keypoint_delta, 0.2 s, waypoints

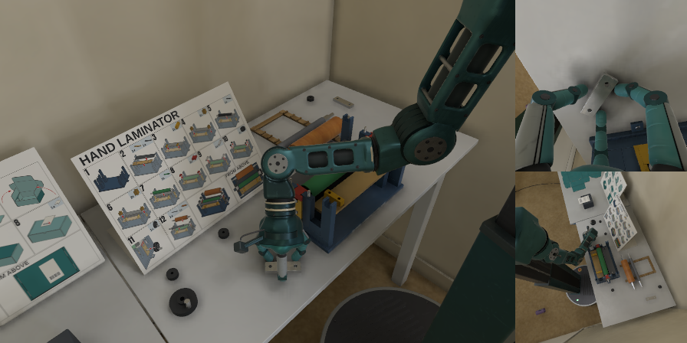R 6 680 463, 0 100 1, 3 -1 100, 49, tips 0 -32 152, 28 16 152, -29 17 152. Base. Camera 695, -5 66 75, 100 7 0

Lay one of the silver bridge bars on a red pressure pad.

R501502500500500506500500497t500504500i495497500m504497500 B500500500
